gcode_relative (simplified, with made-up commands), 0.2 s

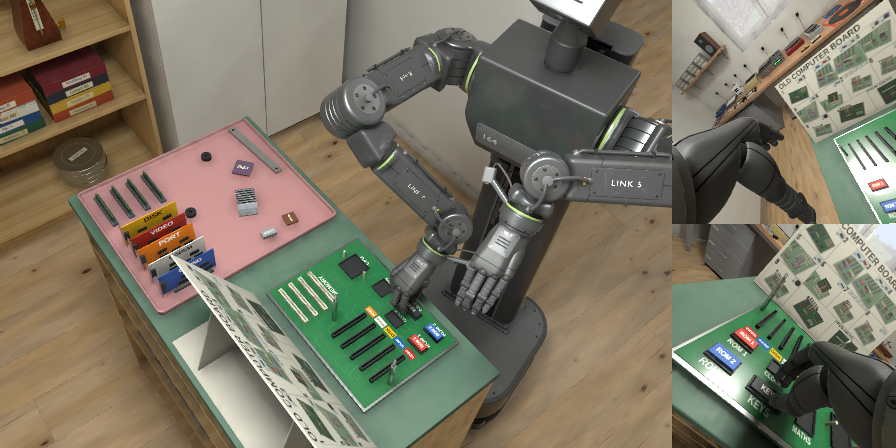R 444 -24 41, 0 0 -100, 97 -24 0, 16, tips 13 27 105, 20 56 106, 6 56 107, -8 34 55, -18 33 51. L 516 114 329, 0 0 -100, -100 0 0, 81, tips 13 10 103, 18 -89 104, 3 -90 105, -11 -90 102, -24 -88 86. Base. Camera 1149 266 1202, -52 -36 -78, -61 79 4

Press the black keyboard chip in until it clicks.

T1 G91 G1 X14.1 Y-41.9 Z3.3 A-0.1 B-0.2 C7.9 S31.7
T1 M100 (thumb) 0.0 -2.3 -0.4
T1 M100 (index) -0.6 -2.7 0.4
T1 M100 (middle) 0.1 -0.7 -0.7
T2 G91 G1 X-0.3 Y-0.1 Z0.2
